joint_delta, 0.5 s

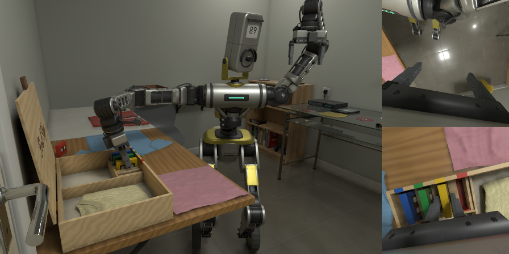R joints 95 57 -94 56 -75 100 -119, 490 -438 64, -13 23 -96, 88 48 0, 26. L joints 13 142 34 97 -24 115 -145, 223 258 408, 0 0 -100, 0 100 0, 110. Torso joints 265. Base. Camera 1303 -195 423, -96 -2 -27, -2 100 1

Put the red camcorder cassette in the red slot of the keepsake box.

R515493504486497520497499
